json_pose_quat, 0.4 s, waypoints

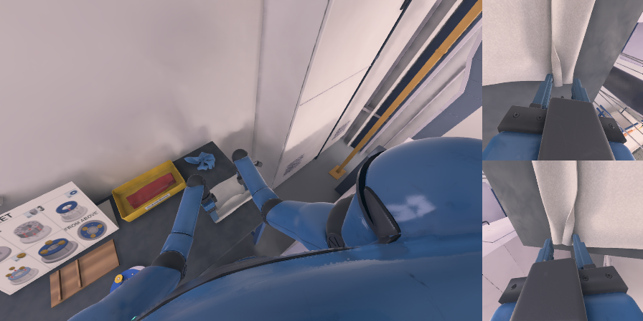R 466 -233 33, -38 -10 -92, 89 24 -39, 41. L 410 -9 34, -37 -10 -92, -89 -23 38, 40. Base. Camera 99 -28 888, 54 -22 -81, -38 -92 0
{"right": {"position": [0.466, -0.233, 0.033], "rotation": [0.121, -0.597, -0.777, 0.157], "gripper": 0.041}, "left": {"position": [0.410, -0.009, 0.034], "rotation": [0.154, 0.776, -0.599, -0.120], "gripper": 0.040}, "base": [0.000, 0.000, 0.000]}

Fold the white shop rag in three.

{"right": {"position": [0.470, -0.232, 0.034], "rotation": [0.051, -0.607, -0.791, 0.063]}, "left": {"position": [0.413, -0.009, 0.035], "rotation": [0.065, 0.790, -0.608, -0.046], "gripper": 0.041}}
